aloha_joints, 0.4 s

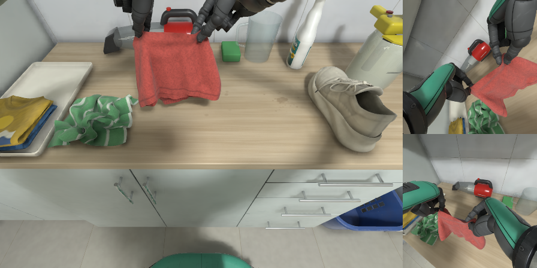R joints 98 46 -78 107 84 -51 71, 524 8 1109, -13 65 -75, 99 15 -4, 0, tips 6 44 121, 18 52 125, 7 45 63, -10 43 56, -22 42 51. L joints 90 37 -62 114 46 -105 54, 521 114 1111, 14 20 -97, -99 3 -14, 0, tips 5 -46 120, 17 -51 124, 7 -45 63, -10 -43 56, -22 -41 51. Torso joints 249. Base. Head 0 46. Camera 131 0 1294, 61 0 -80, 0 -100 0
[1.570, 0.646, -1.076, 1.994, 0.810, -1.838, 0.947, 0.00, 0.005, -0.046, 0.120, 0.017, -0.051, 0.124, 0.007, -0.045, 0.063, -0.010, -0.043, 0.056, -0.022, -0.041, 0.051, 1.717, 0.811, -1.370, 1.870, 1.474, -0.885, 1.231, 0.00, 0.006, 0.044, 0.121, 0.018, 0.052, 0.125, 0.007, 0.045, 0.063, -0.010, 0.043, 0.056, -0.022, 0.042, 0.051, 0.249, 0.000, 0.000, 0.000, 0.001, 0.801]

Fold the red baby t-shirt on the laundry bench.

[1.569, 0.649, -1.076, 1.994, 0.810, -1.838, 0.945, 0.00, 0.017, -0.058, 0.116, 0.020, -0.035, 0.116, 0.007, -0.044, 0.063, -0.010, -0.043, 0.056, -0.021, -0.041, 0.051, 1.716, 0.813, -1.369, 1.870, 1.477, -0.887, 1.227, 0.00, 0.016, 0.058, 0.116, 0.020, 0.035, 0.116, 0.007, 0.044, 0.063, -0.010, 0.043, 0.056, -0.021, 0.041, 0.051, 0.249, 0.000, 0.000, 0.000, 0.002, 0.801]
